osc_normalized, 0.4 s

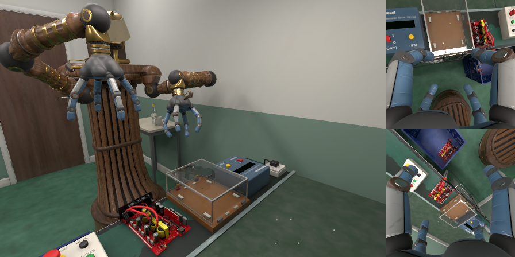R 743 -331 392, 0 0 -100, 0 100 0, 195, tips 0 -110 179, 109 0 179, 0 109 179, -109 0 179. L 730 5 248, 43 -23 -88, 50 -75 44, 125, tips 0 77 179, 67 0 179, 0 -67 179, -67 0 179. Camera 1422 -555 500, -72 65 -26, 67 74 -2

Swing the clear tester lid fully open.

[0.000, -0.002, -0.001, 0.000, 0.000, 0.000, -1.00, 0.000, 0.000, 0.000, 0.000, 0.000, 0.000, 0.000, 0.000, 0.000, 0.000, 0.000, 0.000, 0.019, -0.191, -0.506, -0.080, -0.418, 0.096, 0.06, 0.000, -0.090, 0.000, -0.087, 0.000, 0.001, 0.000, 0.087, 0.001, 0.087, 0.000, 0.001]
